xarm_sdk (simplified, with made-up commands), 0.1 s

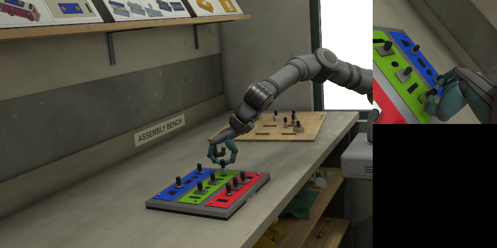R 424 494 53, 3 2 -100, 99 16 3, 3, tips 16 27 91, 16 47 92, 6 38 55. Base. Camera -131 1539 433, 52 -83 -21, -85 -51 -10
arm.set_servo_cartesian([424.4, 494.2, 53.0, 178.3, -1.2, 99.0])
arm.set_gripper_position(35)
arm.move_thumb(15.5, 26.5, 91.1)
arm.move_index(15.7, 47.5, 91.9)
arm.move_middle(5.7, 37.5, 55.4)
base.move(0.0, 0.0, 0.0)

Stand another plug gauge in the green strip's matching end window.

arm.set_servo_cartesian([424.8, 493.1, 50.3, 178.0, -1.8, 97.5])
arm.set_gripper_position(5)
arm.move_thumb(16.0, 29.9, 89.9)
arm.move_index(16.3, 44.2, 90.1)
arm.move_middle(5.7, 36.8, 54.7)
